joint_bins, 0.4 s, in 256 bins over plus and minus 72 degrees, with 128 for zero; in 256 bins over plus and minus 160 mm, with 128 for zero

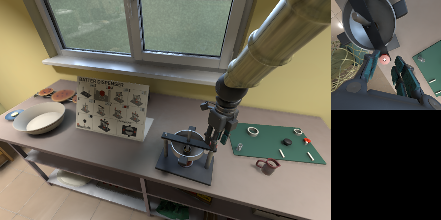R joints 158 -8 21 123 -1 -34 153, 560 -19 203, -2 -1 -100, 76 -64 -1, 41. Torso joints 604. Base. Camera 131 29 663, 73 26 -63, 34 -94 0

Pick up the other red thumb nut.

124 144 120 121 108 121 100 83 128 128 128 128
